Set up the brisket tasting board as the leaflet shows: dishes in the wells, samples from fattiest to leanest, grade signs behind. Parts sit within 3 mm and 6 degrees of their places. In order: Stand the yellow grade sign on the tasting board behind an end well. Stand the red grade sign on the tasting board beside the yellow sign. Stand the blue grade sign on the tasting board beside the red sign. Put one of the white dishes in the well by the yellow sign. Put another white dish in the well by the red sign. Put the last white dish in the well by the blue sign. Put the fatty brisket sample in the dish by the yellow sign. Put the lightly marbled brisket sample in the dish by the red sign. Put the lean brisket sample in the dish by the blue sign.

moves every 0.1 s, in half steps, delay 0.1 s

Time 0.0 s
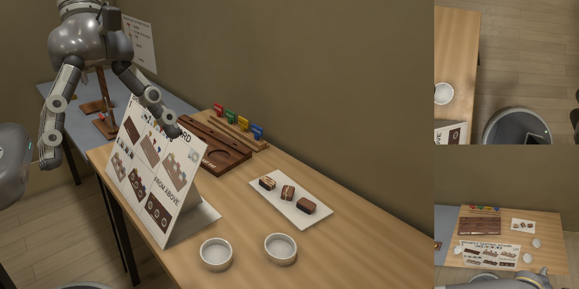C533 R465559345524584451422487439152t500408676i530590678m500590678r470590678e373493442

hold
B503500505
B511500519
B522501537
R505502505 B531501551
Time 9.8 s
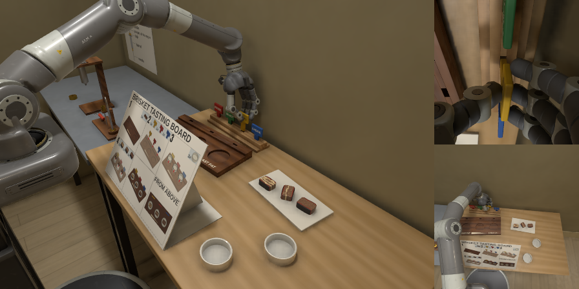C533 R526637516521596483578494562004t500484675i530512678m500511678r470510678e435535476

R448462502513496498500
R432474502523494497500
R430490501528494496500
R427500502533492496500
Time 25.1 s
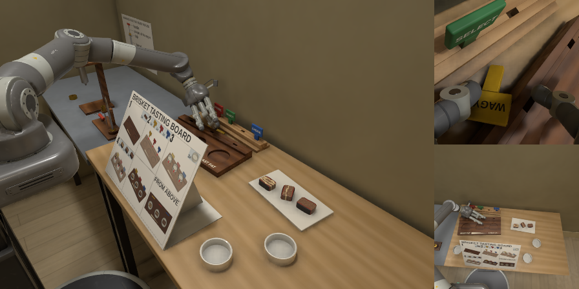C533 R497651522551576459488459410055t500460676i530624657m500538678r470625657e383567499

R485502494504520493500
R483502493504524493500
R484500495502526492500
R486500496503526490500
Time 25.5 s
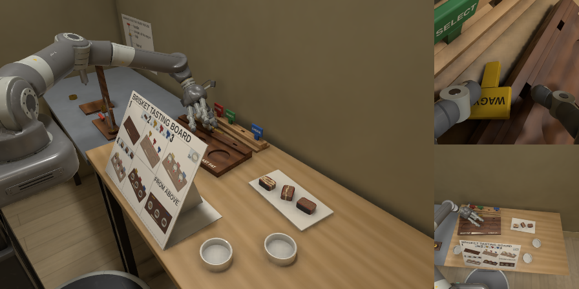C533 R493652521548574453471463412055t500460676i530624657m500538678r470625657e382570499

R486502496503528490500
R487502499503528490500
R491502499504522493500
R494500499
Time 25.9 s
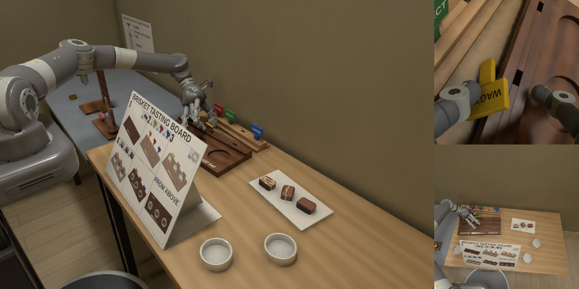C533 R490652520543572446451469419056t500459676i530624657m500538678r470625657e385575499

R495498497500502500500t500501500
hold
R500500500
hold
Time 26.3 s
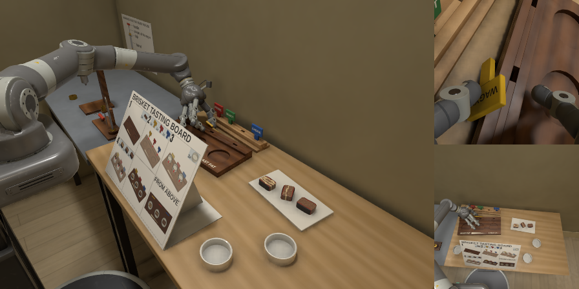C533 R489652520543572445449469420055t500460676i530624657m500538678r470625657e385575499

hold
R502496504503504499500m500493500
R502492508507508500500t500501500m500498500
R503490511513514498500t500505499i500498502m500494499r500497502
R503490511519522495500t500509499i500494505m500491498r500493506
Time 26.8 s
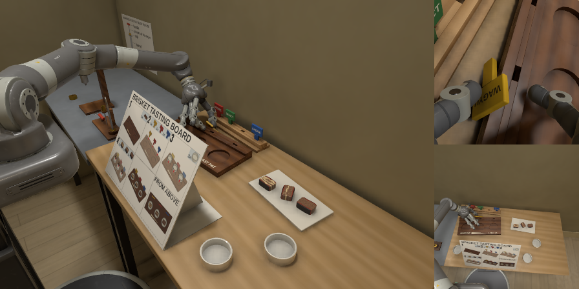C533 R490651521541574446445472421051t500460676i530624657m500535678r470625657e387575499

R505490512525526494500t500507500i500501500m500495500r500501500
R505490512525526494500m500496501
R501494510522524494500t500504501m500498501
R502498508518520497500t500504500
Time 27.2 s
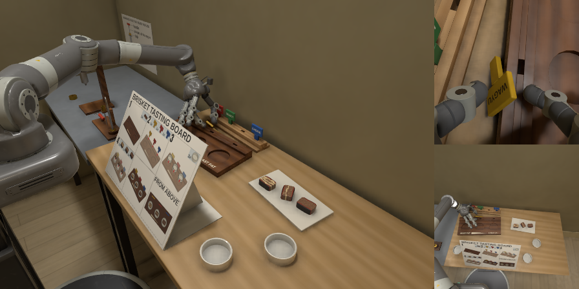C533 R490649524535581452430489430038t500467676i530624658m500529678r470623658e389572499

R502500504512510500500i500499501m500495499r500500501
R502500501504502500500i500500499m500499500r500501500
Rt500503499i500499501m500496499r500499501
Rt500501500i500501499m500501500r500500499
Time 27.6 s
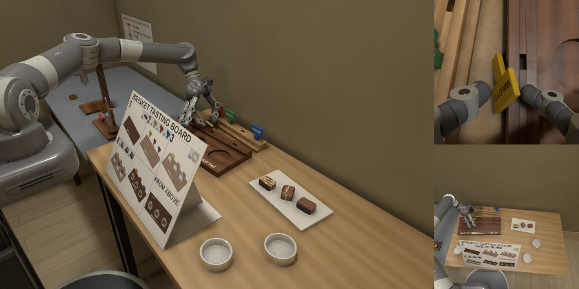C533 R490649525532584456425494434032t500470676i530623658m500525678r470624657e390570499

Rr500501499
Rr500501499
R502500501t500503500m500497500
R504500500t500504500
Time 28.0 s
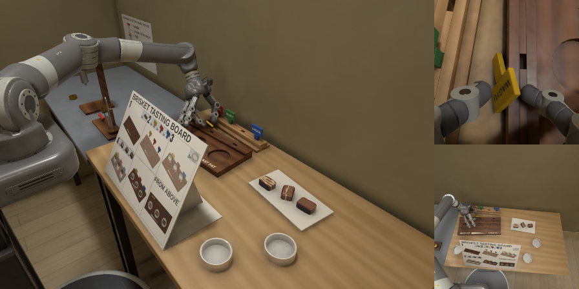C533 R491649525532584456425494434031t500472676i530625657m500526678r470625656e390570499

R506502501t500504500m500496500
R505500503t500504500m500496500
R505500503t500504500m500496500
R505500503t500504500m500496500
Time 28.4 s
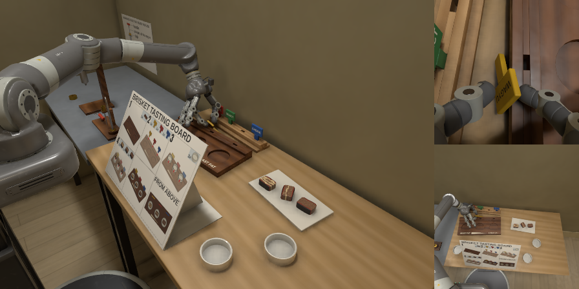C533 R492649526532584456425494434022t500476675i530625657m500521678r470625657e392571499

R505500503t500504500m500496500
R504500505t500504500m500496500
R504500505t500504500m500496500
Rt500504500m500496500
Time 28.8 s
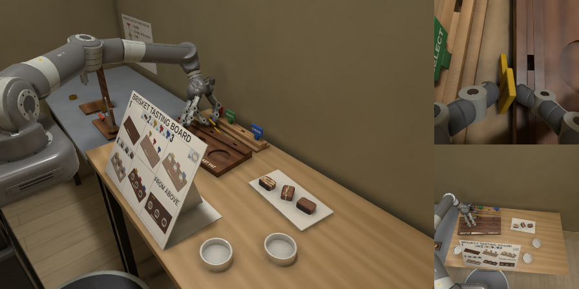C533 R493649527532584456425494434014t500480675i530625657m500517678r470625657e393571498

R502498501t500504500m500496500
Rt500504500m500496500
Rt500504500m500496500
Rt500499500m500499500
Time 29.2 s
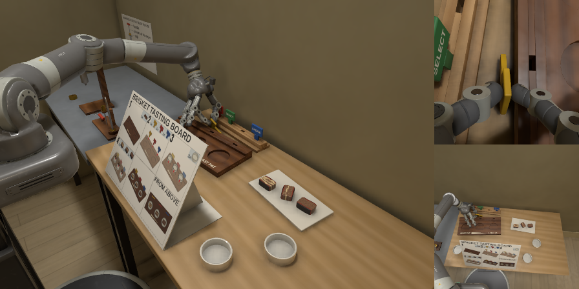C533 R493649527532584456425494434006t500484676i530625657m500513678r470625657e394571498

R500500500t500503499i500498502m500495498r500498502
Rt500506497i500493506m500489495r500493506
Rt500509496m500486494r500493506
Ri500492506m500488494r500492506
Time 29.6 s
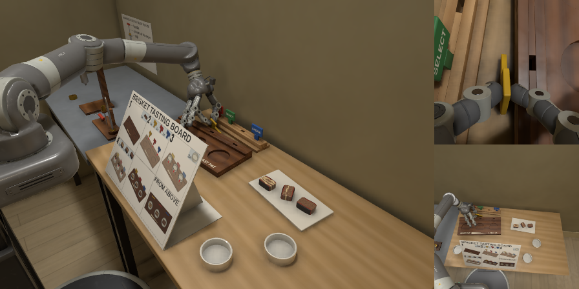C533 R493649527532584456425494434004t500484675i530621660m500511677r470621660e394571498

R500496500t500509497i500492506m500487495r500492506
R500494500i500492506r500492506
R500488500i500492505r500492505
R498482499i500492505r500492505
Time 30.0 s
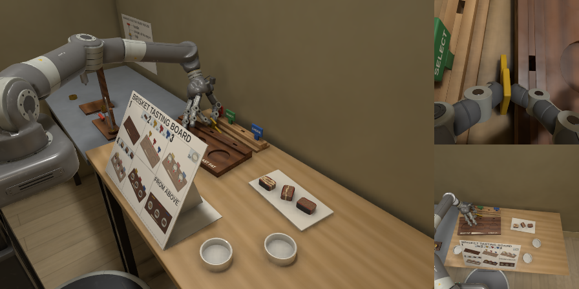C533 R493648527532584456425494434003t500485675i530612667m500511677r470612667e394571498

R499474497i500492505r500492505
R498466496i500492505r500492505
R496460495i500492505r500492505
R496458495i500494503r500493504
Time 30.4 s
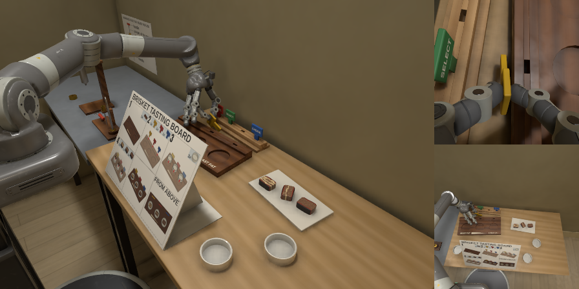C533 R492642526532584456425494434003t500485675i530602673m500511678r470603673e393567498

R498474496
R498492499500502500500
R500500500i500497501r500499500
hold
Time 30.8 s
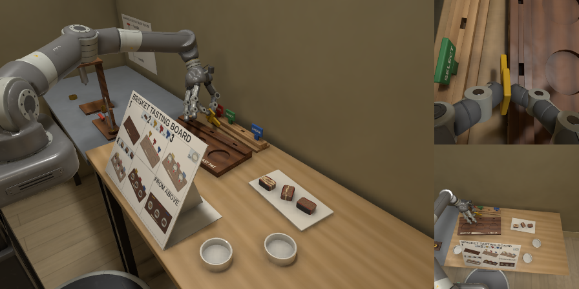C533 R492637526532584456425494434003t500485675i530598675m500511678r470597676e391564498

hold
R495496501508500507500r500498501
R488490505518500517500
R484484504524500523500
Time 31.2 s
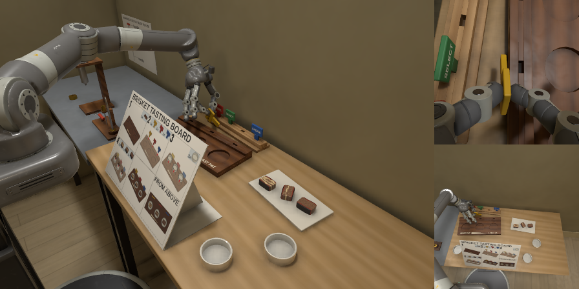C533 R491637527529587459425494434003t500485675i530595676m500511678r470596676e391563498

R484484504524500526500
R483484506526500527500
R483484506528500528500
R481486505527500525500
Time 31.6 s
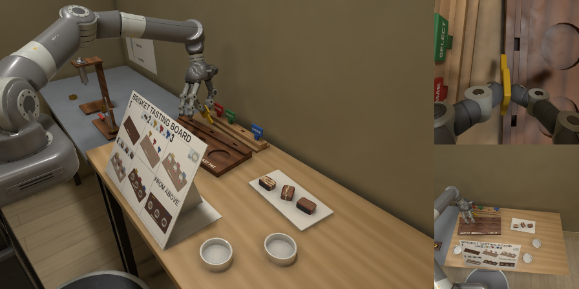C533 R487634528511597477426493433003t500485675i530595676m500511678r470595677e394550496

R481488505527500525500e525458485
R482492508526500527500
R483496506526500527500
R484498504526500527500
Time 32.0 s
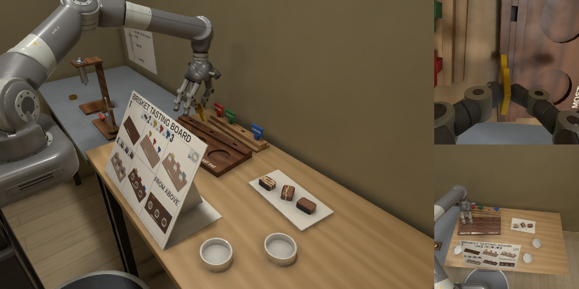C533 R482632530492600497428492431003t500485675i530595676m500511678r470595677e400540492

R482502503526500527500
R483506506526500527500
R483510506526500527500
R486512504525500524500
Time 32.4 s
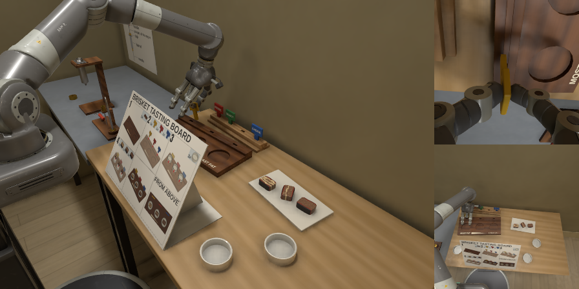C533 R478633532473595516430492429003t500485675i530595676m500511678r470595677e409534488

R489512503520500521500
R493508500514500515500
R498506499509500508500
R500502500504500505500
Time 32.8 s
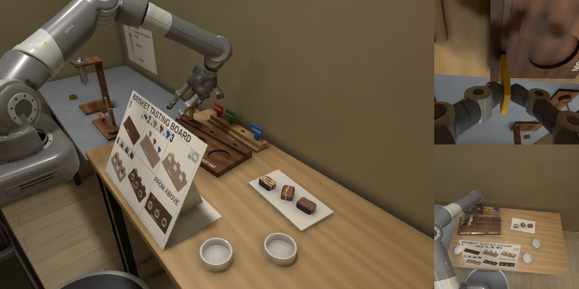C533 R475635533460587529431492428003t500485675i530595676m500511678r470595677e417533484

hold
hold
hold
R501502498502500501500
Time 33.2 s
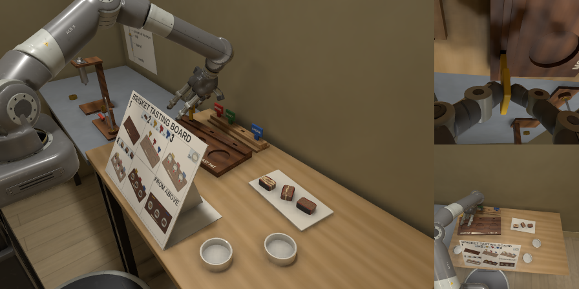C533 R475635533459586530431492428003t500485675i530595676m500511678r470595677e419534484

R501504498
R501506498
R500508500
R500510500
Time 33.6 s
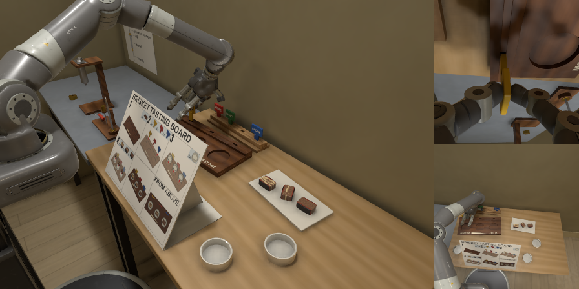C533 R475636533459586530431492428003t500485675i530595676m500511678r470595677e419534484

R500512500
hold
hold
hold
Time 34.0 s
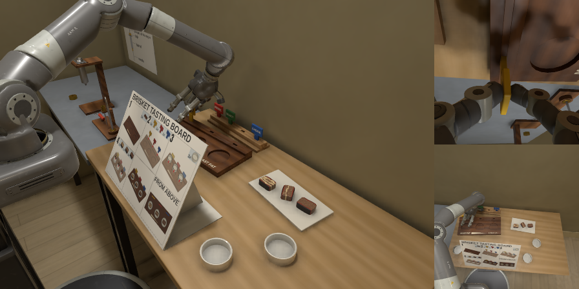C533 R475638533459586530431492428003t500485675i530595676m500511678r470595677e420535484

R501510498
R500520500
R500518500
R500510500
R501504498
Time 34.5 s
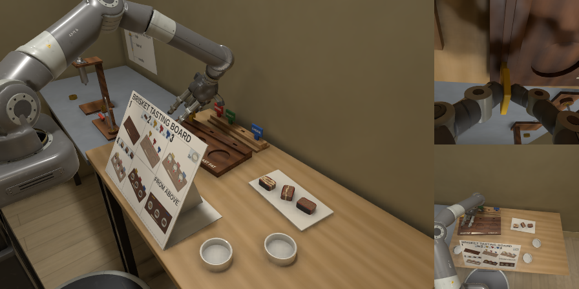C533 R475641533458586530431492428003t500485675i530595676m500511678r470595677e420537484

R501502498
hold
hold
Rt500506497m500490496
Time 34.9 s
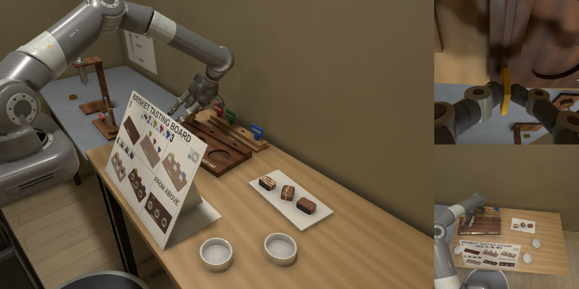C533 R476642532459586530431492428003t500485675i530595676m500511678r470595677e421537484

R500498500t500502499m500497499
R500496500t500499500m500501500
R500492500t500498500m500502500
R500480500t500497500m500503500
R502466501t500496500m500504500
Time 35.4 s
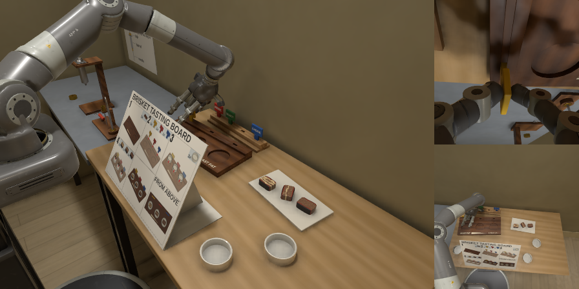C533 R476640533459586530431492428007t500483676i530595676m500513678r470595677e420537484

R507458504502494497500t500488500i500514492m500513500r500515492
R516458509504488493500i500520489r500517491
R522468513506480490500i500522486r500517490
R528480516506474485500i500517488r500514490
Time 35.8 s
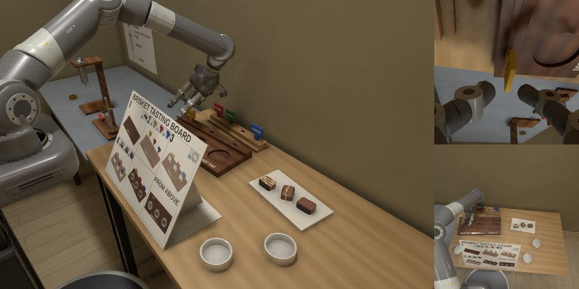C533 R478632534460587530435496424027t500474676i530610668m500524678r470608670e420533483

R529488517506474485500i500511492r500511492
R528492516504480489500i500507494r500511491
R517496510504488493500
R505498503i500501499
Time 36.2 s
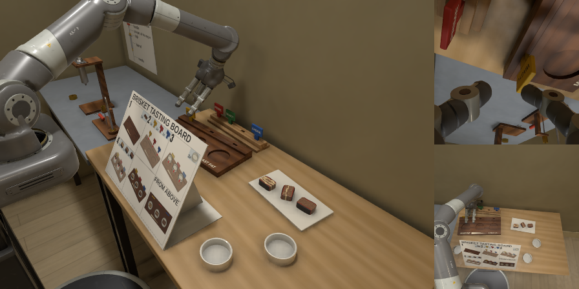C533 R484629537464589526450505413032t500471676i530622660m500527678r470623659e424534481

hold
Ri500503497
Ri500504496
hold
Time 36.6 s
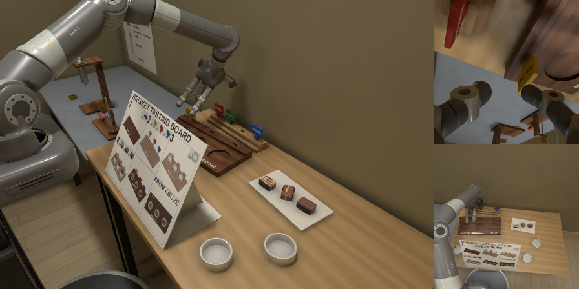C533 R484629537464589527451506413032t500471676i530621660m500527678r470624657e424534481

Ri500503497
Rt500497501m500503501r500499500
Rt500485505i500497502m500517504r500492506
Rt500461506i500489508m500539505r500481514
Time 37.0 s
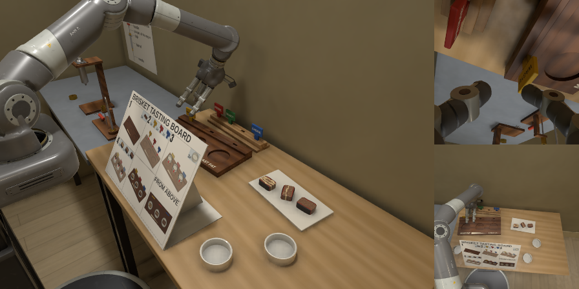C533 R484629537464589527450506413035t500470676i530620661m500528678r470623658e424534481

Rt500446502i500480513m500546503r500475517
Rt500451497i500477512m500544497r500474515
Rt500470495r500482509
Rt500483495i500492502m500518495
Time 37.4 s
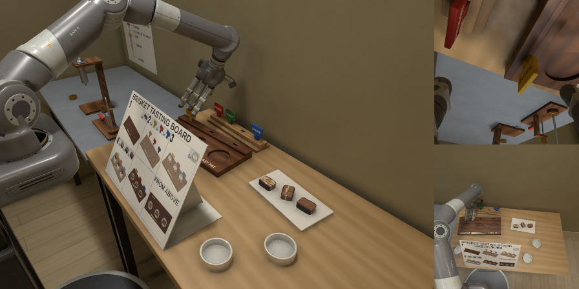C533 R484629537464589527450506413136t500419680i530595678m500578682r470597676e424534481

Rt500490496m500509497
hold
R502500501502494497500t500505499i500493500m500493500r500492501
R507500504503482490500t500511499i500488500m500488500r500487500
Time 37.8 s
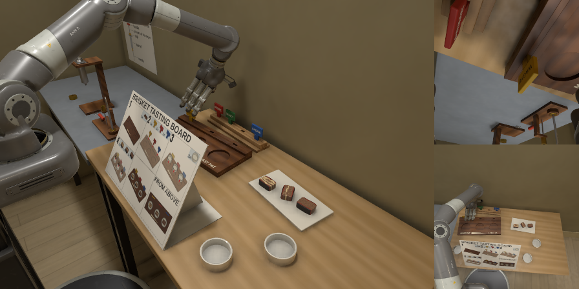C533 R484629537464589527451506413152t500408676i530590678m500590678r470591678e424534481

R509498505505470484500i500489500m500489500e495504504
R509498508506466482500t500509499i500490499m500490499r500490499
R508498507506468485500t500508499i500490499m500490499r500489499
R509498505506468485500t500507500i500489500m500489500r500488500
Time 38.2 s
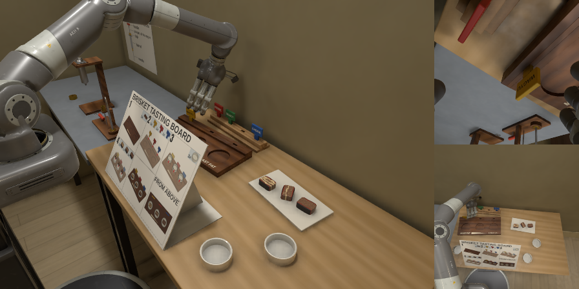C533 R486629539469592523472514405131t500420676i530575678m500575678r470576678e423534482

R509498505505466484500t500507500i500488500m500488500r500488500
R506498506505466484500t500507500i500488500m500488500r500487500
R504498505504466486500t500508500i500488500m500488500r500488500
R507500504502466485500t500509500i500488500m500488500r500488500
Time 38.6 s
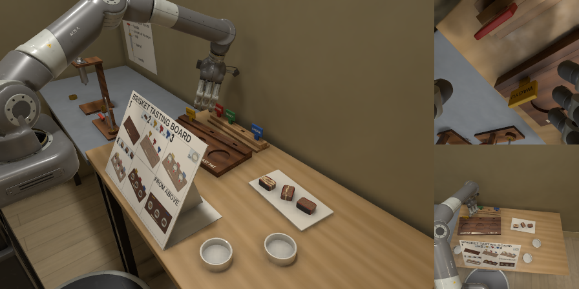C533 R488629540474595519500519402109t500428676i530561678m500561678r470560678e423534482

R507500504504466486500t500509500i500488500m500488500r500488500
R504500505503466488500t500510500i500488500m500488500r500488500
R505498503501466487500t500511500i500488500m500488500r500488500
R507500504501466487500t500511500i500488500m500488500r500488500
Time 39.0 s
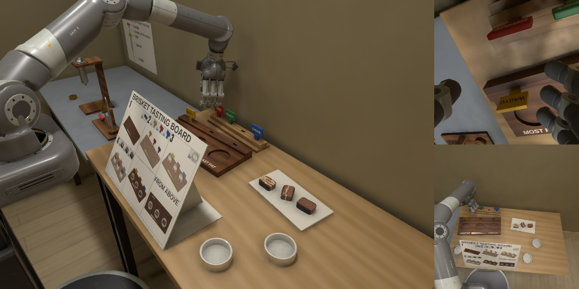C533 R489629541479597514528520406085t500438676i530547678m500547678r470546678e423533482

R507500504500466488500t500511500i500488500m500488500r500488500
R505500503500466488500t500510500i500488500m500488500r500488500
R505500503500466488500t500511500i500488500m500488500r500488500
R504498505500464488500t500512500i500494500m500495500r500495500
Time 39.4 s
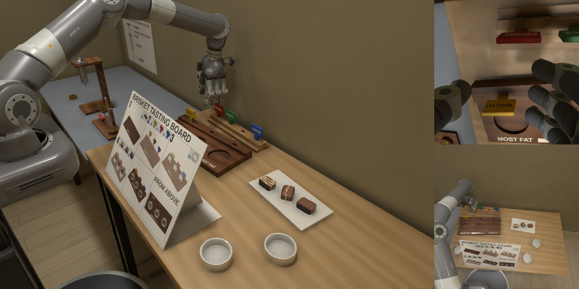C533 R491629541485598510553516417060t500450676i530533678m500533678r470532678e422533482

R506498506499464490500t500512500i500495500m500495500r500495500
R507500504497464489500t500512500i500496500m500496500r500497500
R506500501497466489500t500513500
R504500505498466492500t500502499i500499500m500499500r500499500
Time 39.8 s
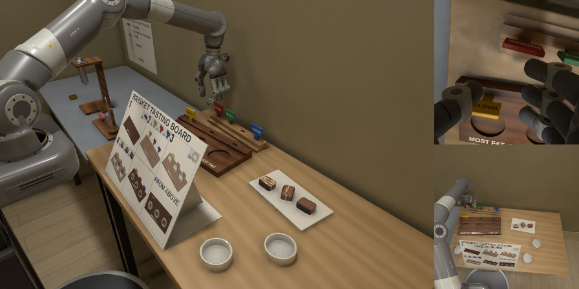C533 R492629542492600505575510435040t500463676i530526678m500526678r470526678e422533482

R504500505496464491500t500504499i500497500m500497500r500497500
R507500504496464491500t500506500i500499500m500499500r500499500e492508509
R505500503495464493500t500505499i500498499m500498499e493508508
R504500505495464493500t500502500i500501500m500501500
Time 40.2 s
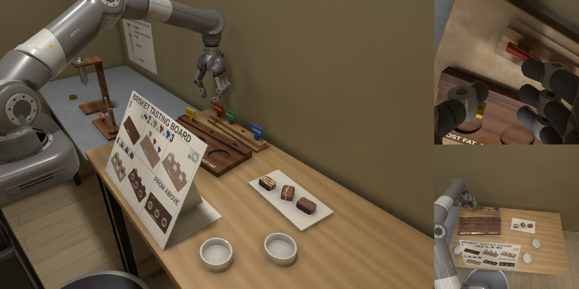C533 R494629543497600501591503458032t500469676i530524678m500524678r470524678e421534483

R506500506495464493500t500501500i500500499m500501500
R505500503492464493500t500504499i500499500m500499500r500498499
R505500503492464493500t500501500i500501500m500501500r500501500
R506500506492466493500t500503499i500499500m500499500r500499500
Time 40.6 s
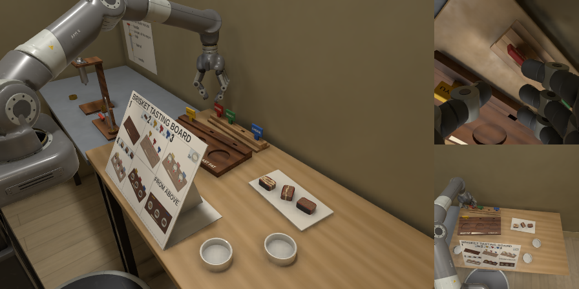C533 R495629544503600496599496485029t500472675i530524677m500524678r470524678e421535484

R506502506492466493500t500500501i500501501m500501501r500501501
R506502506491464495500m500501500
R507500504491464495500r500501500
R507502504491464495500
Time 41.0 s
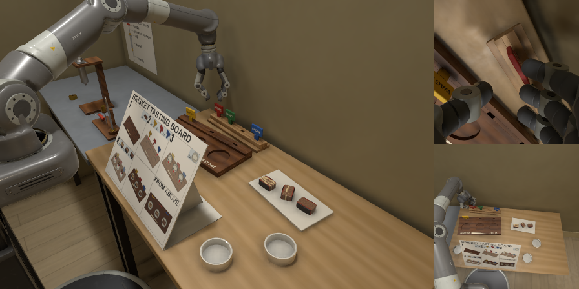C533 R496629545509599491599492512029t500472676i530525678m500525678r470525678e421537485

R506502506490464497500
R506502506490466497500
R507502504489466496500
R507502504488464497500
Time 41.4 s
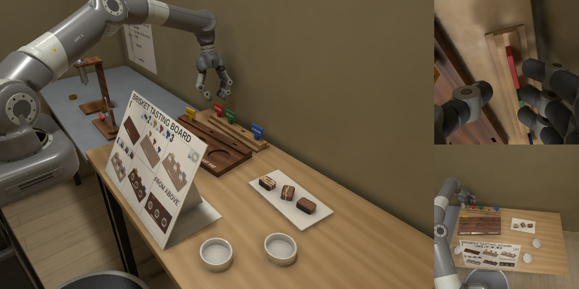C533 R498629546515598487592491539029t500472676i530525678m500525678r470525678e421539485

R510508506489468498500
R516518509489474498500
R514522508492480498500
R509516505
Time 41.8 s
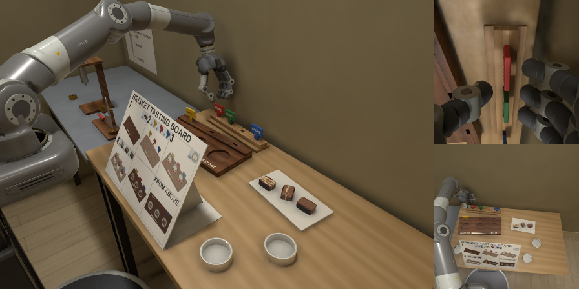C533 R501632548520597483580494560029t500472676i530525678m500525678r470525678e423545486

R502506501
R501502498
hold
hold
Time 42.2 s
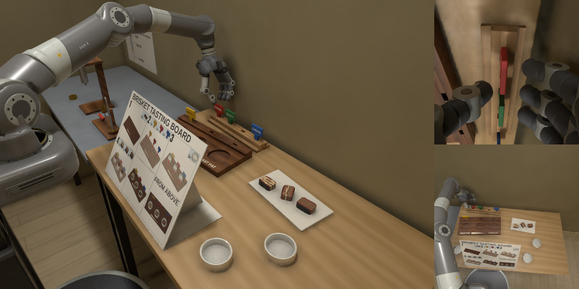C533 R501634548521596483579494561029t500472676i530525678m500525678r470525678e423548487

hold
R499520497t500506500i500494500m500496500r500495500
R499538497
R501542498i500494500m500496500
R502534501t500506500i500494500m500495500r500495500
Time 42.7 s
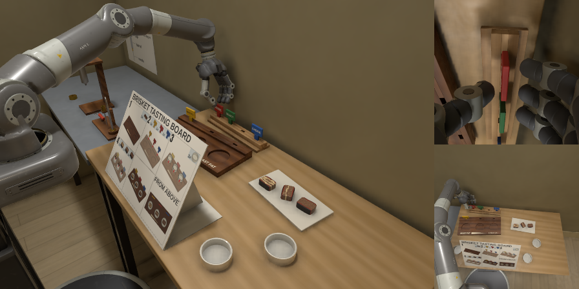C533 R501638548520596483579494561024t500476676i530521679m500523678r470522678e423549487

R500524500t500506500i500494500r500495500
R498514499i500494500m500496500r500495500
Rt500506500i500494499m500495500r500495500
R500500500t500506500i500494499r500495500
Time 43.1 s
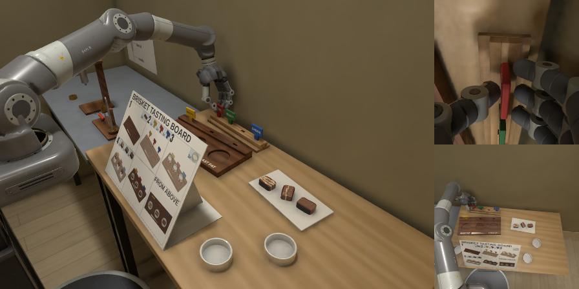C533 R501644548521596483579494561013t500482676i530515679m500518678r470517678e424552488

Rt500506500i500494500m500495500r500495500
Rt500500499i500499500m500495500r500498500
Rt500500499m500495500r500500499
Rt500503499i500497499m500500499r500498499
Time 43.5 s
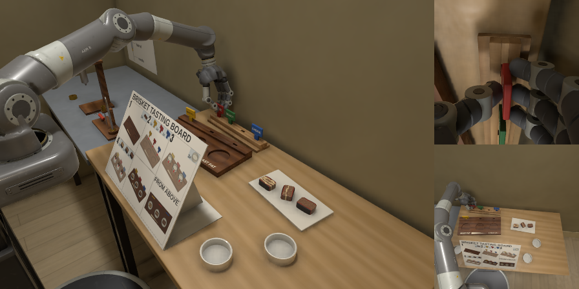C533 R501644548521596483579494561006t500484677i530511679m500513678r470513679e424552488

Rt500507498i500496499m500500499r500497499
R500494500t500510497i500495499m500499499r500496499
R500488500t500511496i500494498m500497499r500495498
R500478500r500494498
